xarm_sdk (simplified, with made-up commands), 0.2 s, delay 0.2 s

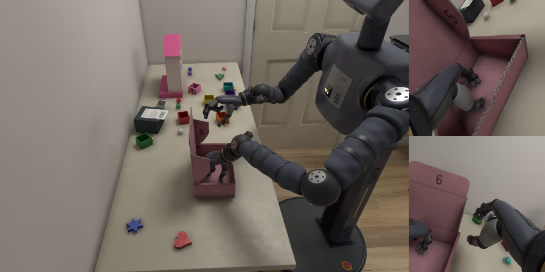R 523 -130 167, 61 25 -75, 79 -26 55, 49, tips 15 15 125, 23 79 125, 6 79 125, -10 40 66, -21 39 59. L 544 23 17, 4 3 -100, -75 66 -1, 34, tips 13 -20 124, 23 -70 124, 6 -68 124, -10 -43 56, -22 -42 51. Base. Camera 699 831 849, -11 -78 -62, -99 16 -2
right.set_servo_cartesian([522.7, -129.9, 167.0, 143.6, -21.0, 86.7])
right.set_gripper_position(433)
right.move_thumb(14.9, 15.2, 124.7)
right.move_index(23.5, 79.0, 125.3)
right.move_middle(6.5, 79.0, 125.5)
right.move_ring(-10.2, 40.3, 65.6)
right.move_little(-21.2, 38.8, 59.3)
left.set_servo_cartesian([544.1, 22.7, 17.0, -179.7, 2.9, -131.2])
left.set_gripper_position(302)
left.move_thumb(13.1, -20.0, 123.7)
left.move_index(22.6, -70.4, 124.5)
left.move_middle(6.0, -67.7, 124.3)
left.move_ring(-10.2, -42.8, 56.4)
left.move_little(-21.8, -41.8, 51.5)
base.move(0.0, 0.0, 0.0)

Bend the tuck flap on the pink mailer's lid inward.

right.set_servo_cartesian([556.0, -104.4, 250.8, 148.3, -19.5, 89.2])
right.set_gripper_position(442)
right.move_thumb(15.0, 14.4, 124.7)
right.move_index(23.2, 79.7, 125.2)
right.move_middle(6.5, 79.5, 125.4)
right.move_ring(-10.4, 40.4, 65.9)
right.move_little(-20.8, 38.8, 59.3)
left.set_servo_cartesian([543.5, 26.3, -4.1, -180.2, 2.9, -131.2])
left.set_gripper_position(171)
left.move_thumb(15.1, -28.0, 122.7)
left.move_index(23.7, -69.3, 124.5)
left.move_middle(6.0, -69.7, 124.3)
left.move_ring(-10.1, -42.7, 57.0)
left.move_little(-21.3, -41.8, 52.1)
